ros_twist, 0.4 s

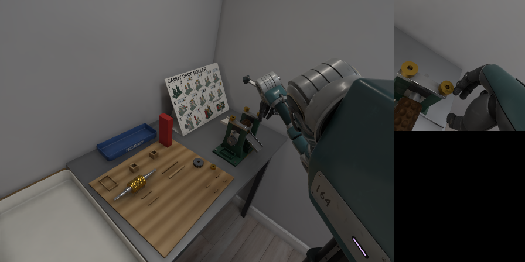R -114 -601 202, 0 -1 -100, -81 -58 0, 31, tips 15 24 124, 23 70 125, 6 71 126, -10 40 66, -21 39 59. Base. Camera 351 146 703, -18 -78 -60, -98 14 11

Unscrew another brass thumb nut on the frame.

twist: {linear: {x: 0.074, y: -0.104, z: 0.000}, angular: {x: 0.00, y: 0.00, z: 0.00}}
gripper: {position: 0.031}
thumb: {thumb_x: 0.000, thumb_y: 0.000, thumb_z: 0.000}
index: {index_x: 0.000, index_y: 0.000, index_z: 0.000}
middle: {middle_x: 0.001, middle_y: -0.004, middle_z: 0.000}
ring: {ring_x: 0.000, ring_y: 0.000, ring_z: 0.000}
little: {little_x: 0.000, little_y: 0.000, little_z: 0.000}
cmd_vel: {linear: {x: -0.001, y: 0.000}, angular: {z: -0.001}}
